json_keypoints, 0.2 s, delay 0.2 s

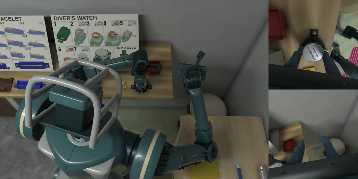R 541 -233 1050, 75 16 -64, 20 -98 -1, 46. L 462 -23 892, 0 0 -100, -98 -18 0, 53. Base. Camera -189 -284 2088, 44 20 -87, 37 -93 -3
{"right": {"points": [450.9, -251.9, 1127.4, 533.9, -200.2, 1050.3, 547.4, -265.2, 1050.0]}, "left": {"points": [462.5, -22.8, 1011.9, 426.4, -29.4, 892.0, 498.1, -16.4, 891.8]}, "base": [0.0, 0.0, 0.000]}

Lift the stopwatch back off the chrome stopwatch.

{"right": {"points": [451.1, -252.2, 1127.4, 534.1, -200.4, 1050.3, 547.7, -265.5, 1049.9]}, "left": {"points": [462.4, -23.7, 1020.9, 431.6, -29.2, 901.0, 492.6, -18.4, 900.8]}, "base": [-0.1, 0.1, 0.000]}
